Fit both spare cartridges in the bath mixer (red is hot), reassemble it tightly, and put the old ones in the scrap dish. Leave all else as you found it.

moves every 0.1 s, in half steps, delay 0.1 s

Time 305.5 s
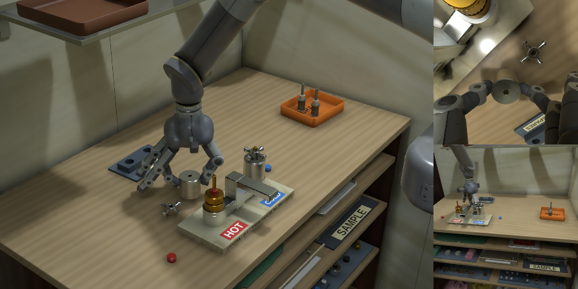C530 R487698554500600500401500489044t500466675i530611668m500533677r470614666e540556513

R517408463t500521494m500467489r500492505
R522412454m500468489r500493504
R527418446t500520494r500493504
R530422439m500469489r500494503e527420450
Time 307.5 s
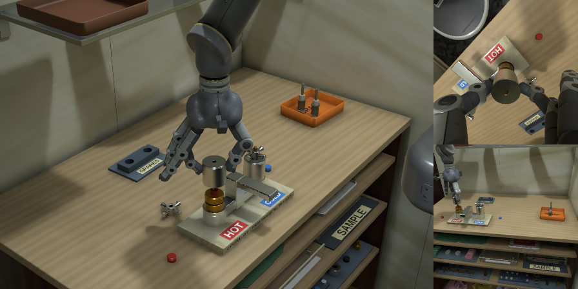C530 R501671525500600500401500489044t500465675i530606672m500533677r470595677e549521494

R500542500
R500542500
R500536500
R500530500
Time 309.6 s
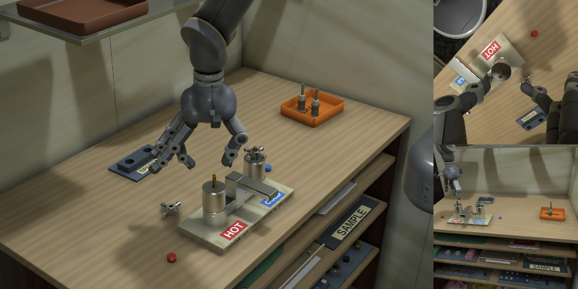C530 R495668528500600500401500489048t500463676i530617664m500534678r470620661e549523495

R444560530t500504499i500507494m500494499r500504496
R446574530t500515496i500503497m500477493r500498501
R451580527500498502500t500503499i500505495m500495499r500500499
R457580524t500514496i500502498m500481494r500496503
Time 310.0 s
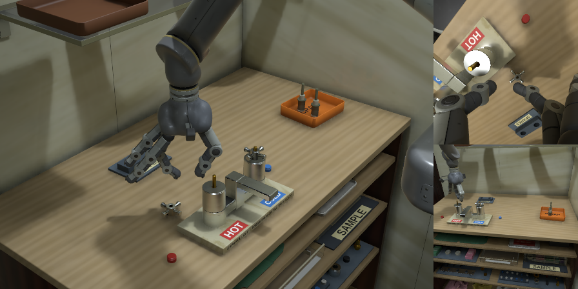C530 R485681533501600499401501488021t500474674i530619662m500518675r470622659e541535499

R463572521t500496502i500505496m500510504r500503498
R470558516r500502499
R481540511r500503498
R489524506i500504496
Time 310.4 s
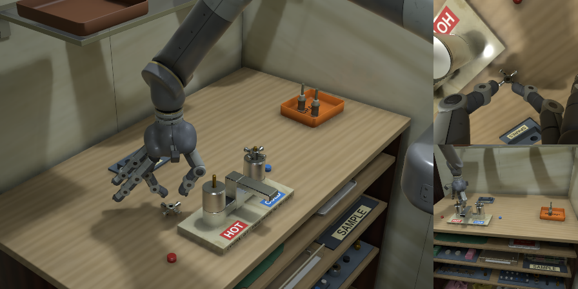C530 R477695537501600499401501488026t500474675i530622660m500523678r470624657e534552503

R494510503
hold
R502500500i500504496
hold
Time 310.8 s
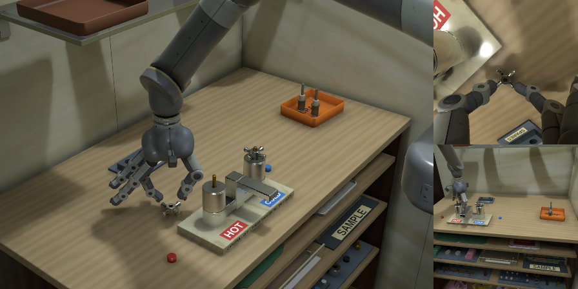C530 R476698538500600500401500488031t500472676i530621660m500526678r470624657e533556504

hold
hold
R498514500
R498528500500502500500
R500536500
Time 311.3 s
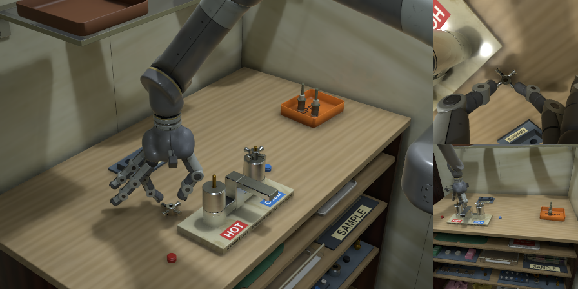C530 R476699538500600500401500488031t500472676i530621660m500526678r470624657e533556504

R498534500
R500526500
R500514500t500503500i500503497m500495500
Rt500504500
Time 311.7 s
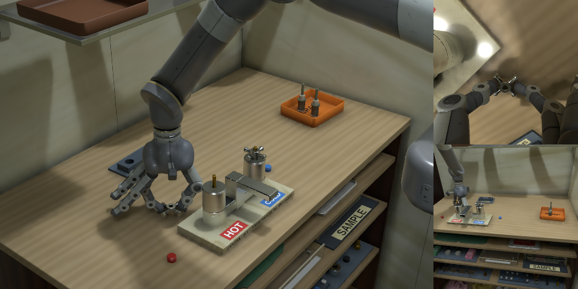C530 R476706538500600500401500489031t500472676i530621660m500526678r470624657e532562505

R500502500t500504500m500494500
Rt500504500i500504496m500495500
Rt500504500
Rt500503499i500504496m500494498r500499500
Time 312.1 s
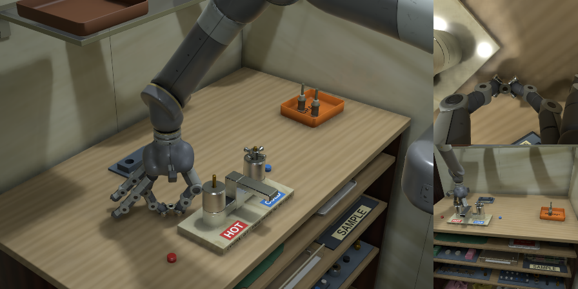C530 R476707538500600500401500489020t500476676i530620661m500520679r470624657e532563505

R502500500t500513495i500501499m500479490r500497502
R502498500t500522490i500498502m500465481r500494505
R500484500t500523489i500495504m500465481r500493505
R500464500t500524489i500494505m500464481r500494504
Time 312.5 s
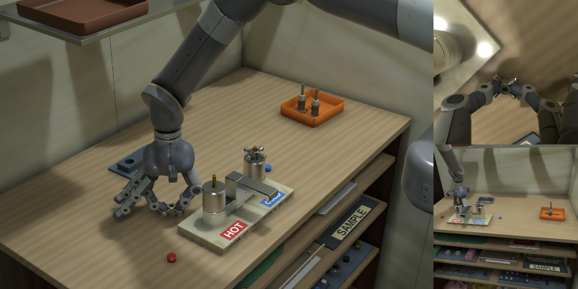C530 R476706538500600500401500489015t500478675i530617663m500517677r470616665e532563505

R508438497t500525488i500493505m500462478r500496503
R517416492t500526488i500494504m500461477r500499500e515424480
R526408486r500501499e523412475
R535410479m500460477e531410477
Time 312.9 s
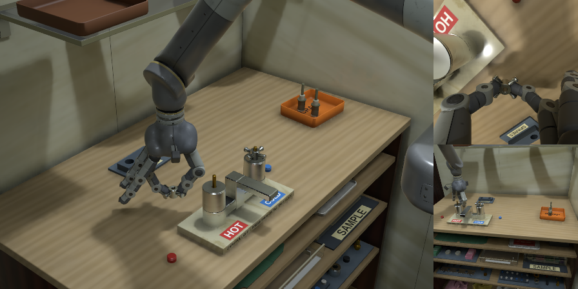C530 R478692537499600500401499489015t500479674i530607671m500517677r470606671e534551502

R547416475e537412479
R555420472e543414476
R560428469i500504498r500504497e545420475
R562440467e545428475
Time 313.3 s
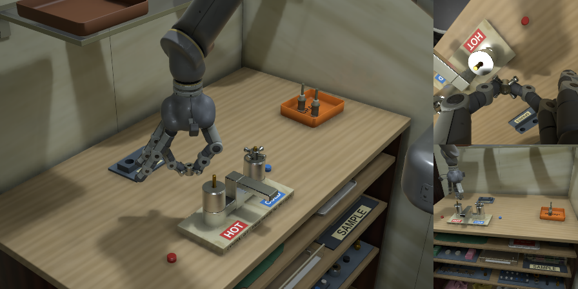C530 R489674531499600500401499488014t500479674i530604673m500517677r470603673e543531497

R558466469
R549490475
R530508484i500498501m500461478
R511516494
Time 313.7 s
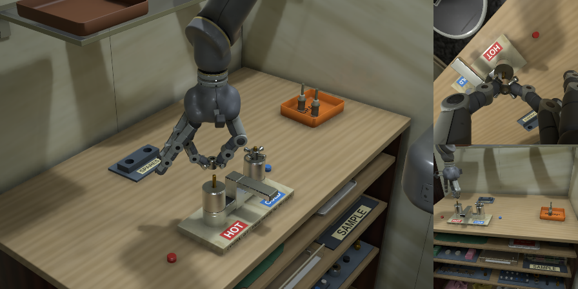C530 R501668525499600500401499489014t500479674i530608670m500517677r470602674e551519493

R504514497
Ri500497502
hold
hold
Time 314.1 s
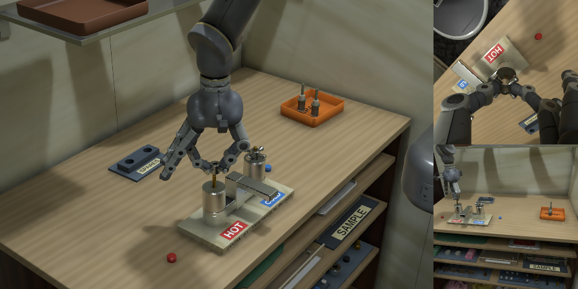C530 R501670525500600500401500489014t500479674i530604672m500517677r470601674e550520494

R498502500i500500499
R498506500
R500516500i500499500
R500526500i500495502
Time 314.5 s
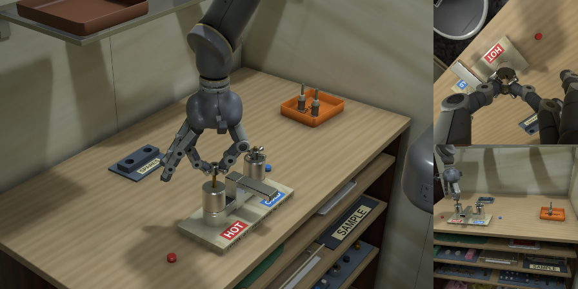C530 R501671525500600500401500489014t500479674i530603672m500517677r470601674e549521494

R500534500i500494503
R500534500
R500524500i500495502
R500514500
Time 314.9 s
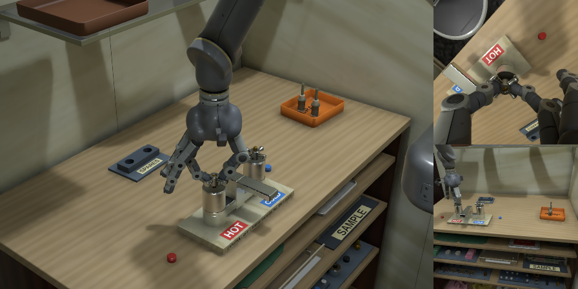C530 R501678525500600500401500489014t500479674i530597675m500517677r470601674e546526496

hold
hold
hold
Rt500519492m500470485r500505497
R500498500t500507498m500489496r500502499
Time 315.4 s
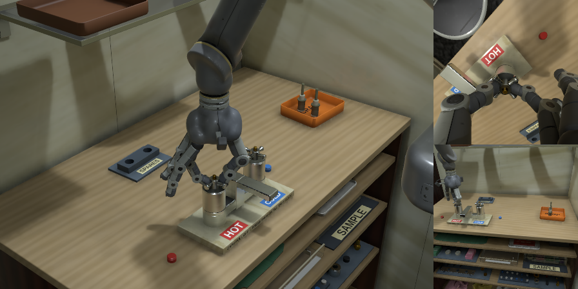C530 R501679525500600500401500489015t500479674i530594676m500517677r470601674e546526496

Rt500499500m500501500r500501500
R500496500t500498500m500502500r500499500
R500488500t500497500m500502500
R500476498t500497500m500502500
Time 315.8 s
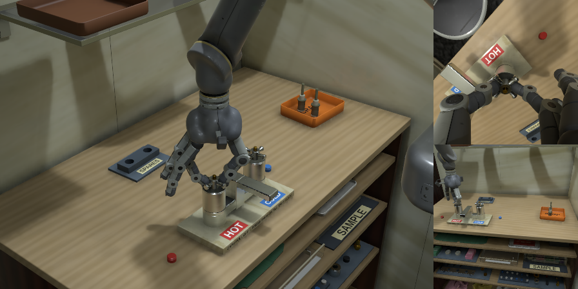C530 R501678525500600500401500489020t500476675i530594676m500520677r470601674e546526496

R497460496t500497500i500506497m500504500r500505497
R495454491t500498500i500513494m500504500r500510494
R485470478i500517491m500504500r500515490
R475490469t500499501i500516490r500514490
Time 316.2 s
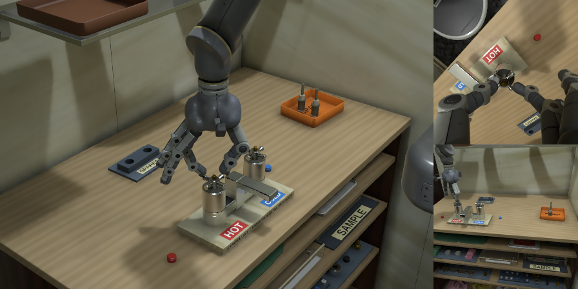C530 R500670523499600500401499489026t500474675i530603672m500523677r470608670e549521494

R476502471t500499501i500515489r500511491
R483504482t500499501i500513490m500501501r500509493
R493502493t500499500i500509493r500506495
Ri500505496
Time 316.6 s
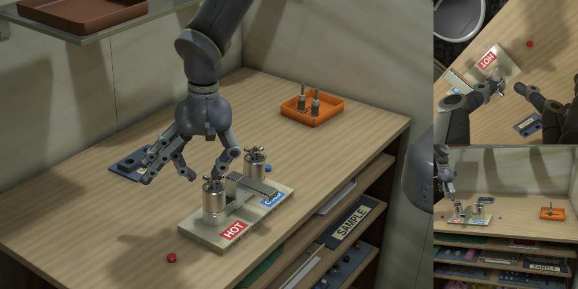C530 R496670518500600500401500489030t500472676i530621660m500526678r470622659e547521490

hold
Rr500500499
Ri500501499m500501500
Rt500490504m500509503r500501499
Rt500470507m500530505r500503497
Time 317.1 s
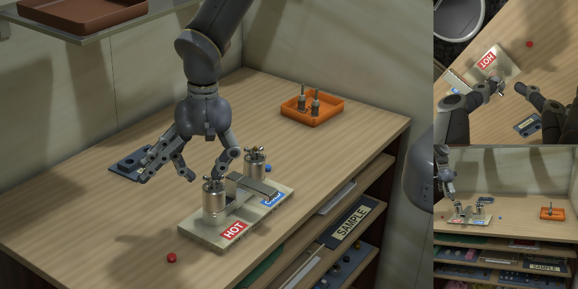C530 R496670518500600500401500489031t500472676i530624657m500526678r470621661e547521490

Rt500450504m500550503r500503497
Rt500446497m500553497r500505496
Rt500461494m500536494
Rt500477494r500505496
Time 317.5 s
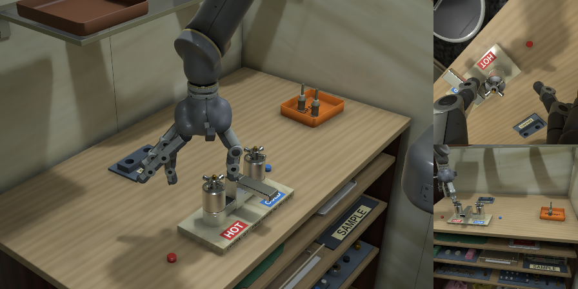C530 R496670518500600500401500489120t500429682i530625657m500573683r470620661e547521490

hold
hold
R500502498t500503499m500497500
R498504498t500512500m500489500
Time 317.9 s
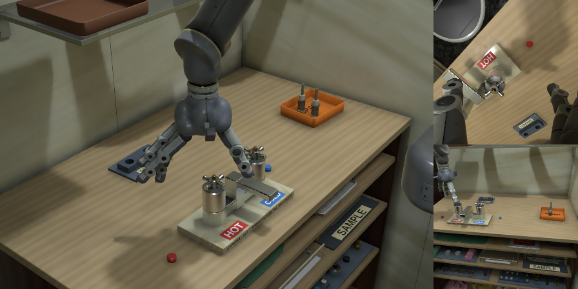C530 R496670518500600500401500489152t500407676i530625657m500590678r470625657e547521490

R497506496t500511499m500489500
R495508493t500509499m500490499
R493510491t500508499m500490499
R490514489t500507500m500489500
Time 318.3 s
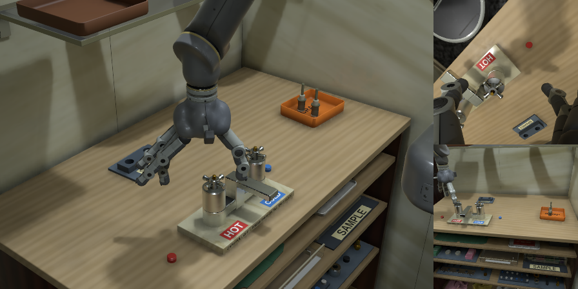C530 R495672517500600500401500489135t500419676i530625657m500577679r470625657e546522490

R490518487500500502500t500507500m500488500
R488520486t500507500m500488500
R488522484t500507499m500488500
R485524482t500508499m500488500
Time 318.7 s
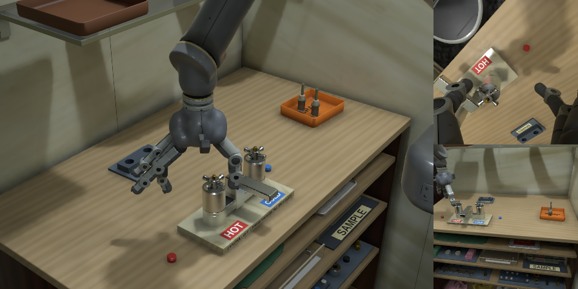C530 R493675514499600500401499489112t500427677i530625657m500563678r470625657e543525489

R485524482500500502500t500508499m500488500
R486524484t500509500m500488496
R488524484500500502500t500509500m500488490
R488526484t500510500m500487484
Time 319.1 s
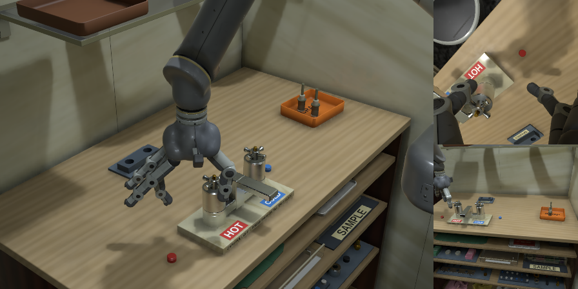C530 R489681510499600500401499489088t500436676i530625657m500548677r470625657e540529488

R485524482500500502500t500510500m500488486
R485524482t500510500m500489492
R488524484500500502500t500512493m500490497
R488526484t500512488m500494499
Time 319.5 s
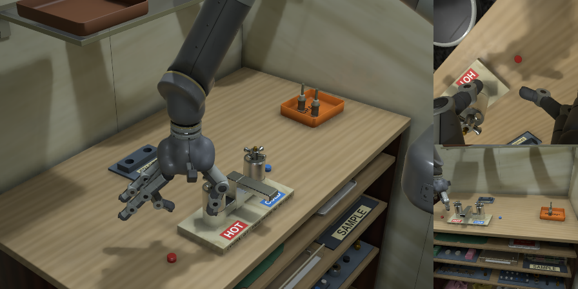C530 R486687506498600500401498489058t500449676i530625657m500530661r470625657e535534486

R488526484498500502500t500512485m500496500
R486524484t500512487
R488526486500500502500t500509492
R488524486t500507497
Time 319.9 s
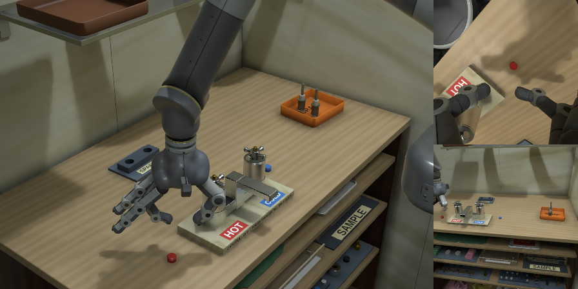C530 R483692503497600500401497489038t500464661i530625657m500525660r470625657e533538485

R490524485500500502500t500505500
R490522487t500495503i500499501m500496498r500499501
R492520489t500503501i500501500m500500499r500499500
R493518491m500501500
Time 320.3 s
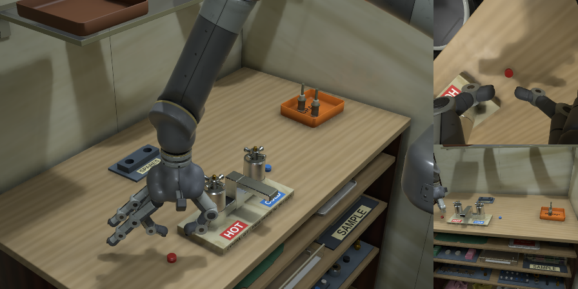C530 R481697500496600500401496489031t500469658i530625657m500524660r470625657e530542484

R493516493500500502500r500501499
R495516495i500499501
R497514494
R497512496
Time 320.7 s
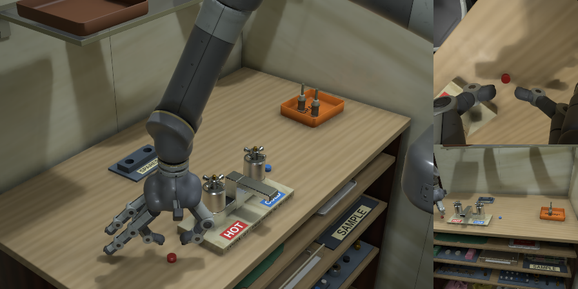C530 R480701498495600500401495489029t500472658i530625657m500525660r470625656e528546483

R498508498
R498506500
R500506500
hold
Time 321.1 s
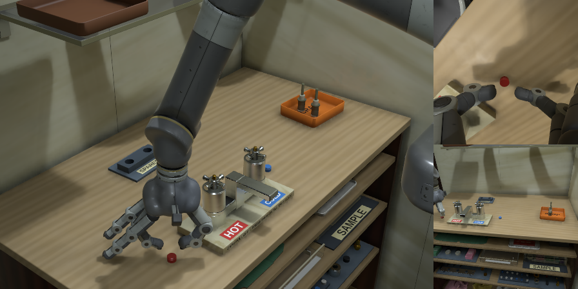C530 R479703497495600500401495489029t500472658i530624657m500525660r470625656e527547483

hold
hold
R500512500
R500524500498498502500
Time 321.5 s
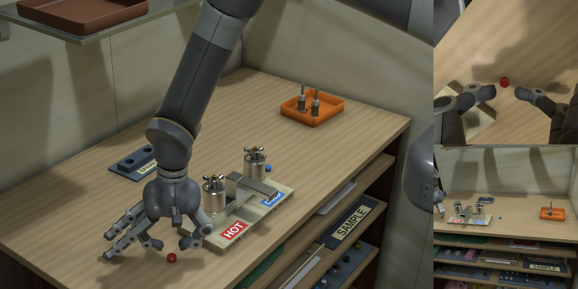C530 R479704497495600500401495489029t500472658i530624657m500525660r470625656e527549483

R500530500
R500528502500500500500
R500520498
R498512498t500504499m500496500
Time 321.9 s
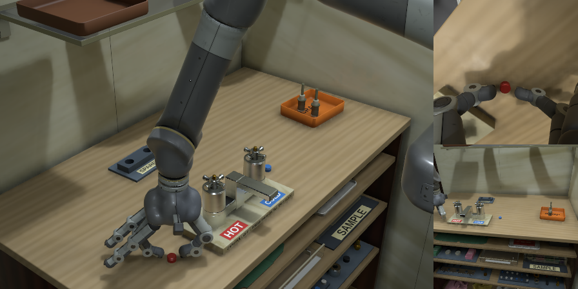C530 R479710498495600499401495488029t500472658i530624657m500525660r470625656e526553485

R500506500m500495500
Rt500504500m500495500
Rt500503500m500495500
R500500500t500503500m500496500
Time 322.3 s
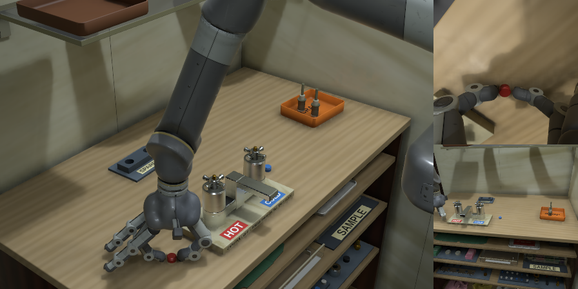C530 R479711497495600499401495488022t500476658i530624657m500521660r470625656e525554484

Rt500503500
Rt500499500m500499500
Rt500501499i500498501m500497498r500496503
Ri500494505m500495497r500493506
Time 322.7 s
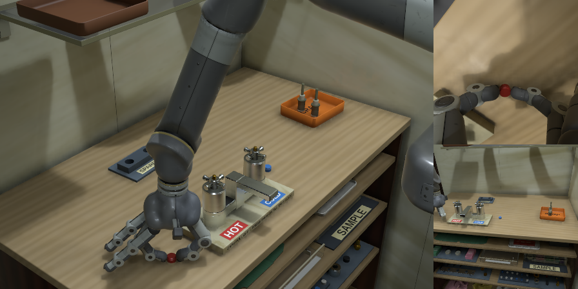C530 R479711497495600499401495488018t500477658i530624657m500518660r470625657e525554485

R502498500t500503499i500493506m500494498r500493506
R502484502i500492506m500495499r500492506
R503464504i500492506r500492506
R510438513t500504498i500492506r500492506
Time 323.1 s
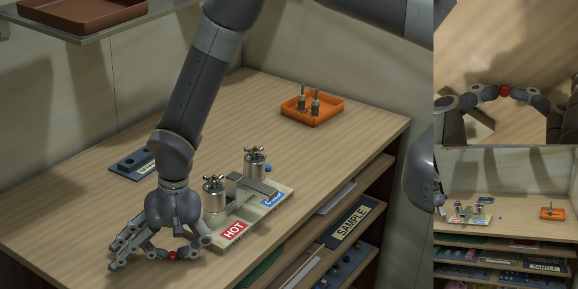C530 R479709498495600499401495488016t500477658i530615665m500516660r470616664e526553485

R520418523i500492505m500495498r500492505
R527410535i500493504r500492505
R534412542r500493504
R539418549t500503499i500495503r500493504
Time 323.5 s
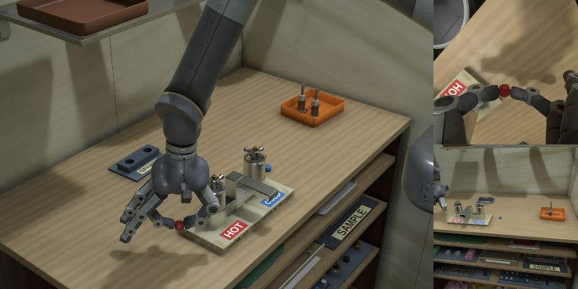C530 R484691503494600500401494488015t500478657i530606671m500517660r470606670e533539486

R546426554i500494503
R551434559
R551444561e549456521
R547464558
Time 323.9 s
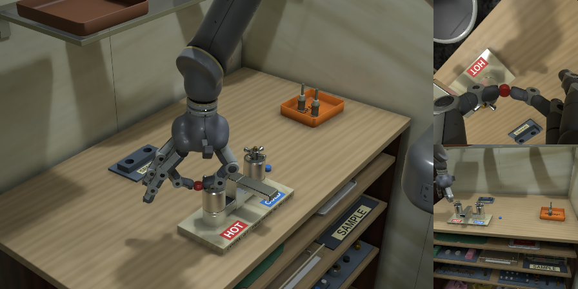C530 R494676516494600500401494488015t500478658i530600674m500517660r470601673e545525492

R539486549
R525506533
R510516515
R502514502
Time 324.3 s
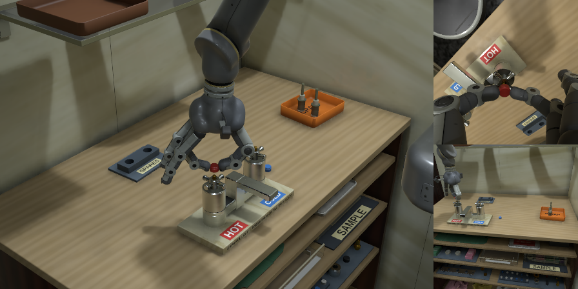C530 R501673525494600499401494488015t500478658i530600674m500517660r470601674e551521497

hold
hold
hold
R500508500
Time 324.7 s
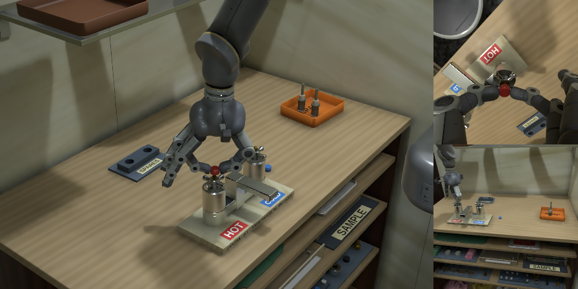C530 R501675525495600499401495488015t500478658i530600674m500517660r470601674e551522498

R498516500
R498516502
R500510502
R500504500
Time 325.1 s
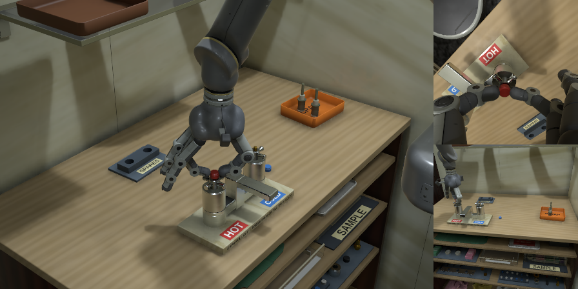C530 R501678525495600499401495488015t500478658i530600674m500517660r470601674e549525499

hold
R500500500
hold
Rt500502499m500496498
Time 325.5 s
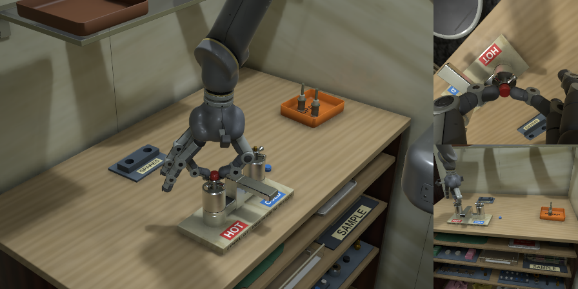C530 R501678525495600499401495488015t500478658i530600674m500517660r470601674e549525499

Rt500501500m500499500
R500498500t500499500m500501500
Rt500498500m500502500
R500498500t500496500m500503500
R500492500
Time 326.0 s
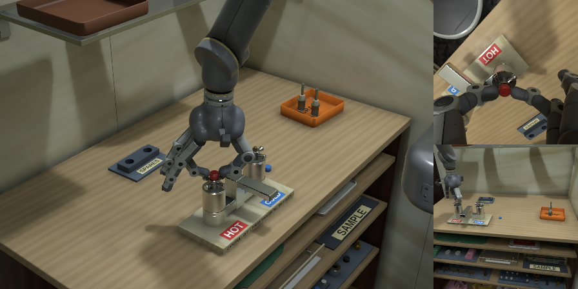C530 R501678525495600499401495488018t500477658i530600674m500518660r470601674e549524499

R502482500t500506500i500525483m500495500r500524483
R502480500
R502484500
R500488500t500505500m500494500
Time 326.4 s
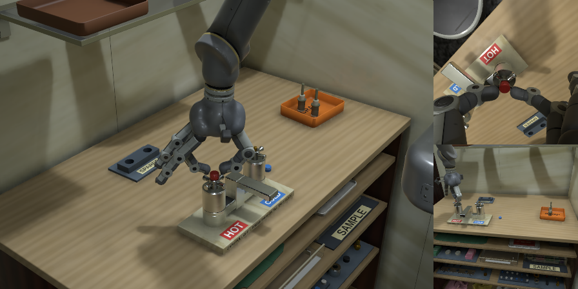C530 R501675525494600499401494488014t500479658i530618662m500516660r470618663e551522498

R500492500m500495500
R500496500t500503500m500495500
Rt500504500m500495500
R500502500t500505500
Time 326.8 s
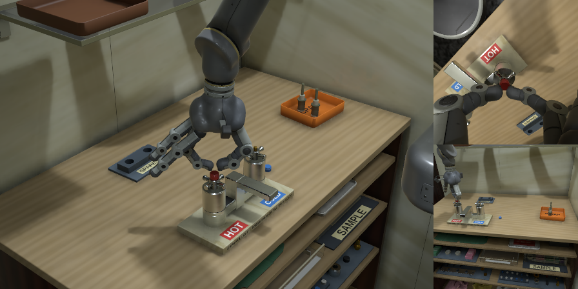C530 R501673525495600499401495488004t500483658i530624657m500510660r470624657e552521497

R500504500t500505500
R500508500t500505499
R500510500t500503497i500500501m500493496r500500501
R500510500t500501498i500493506m500496497r500494505
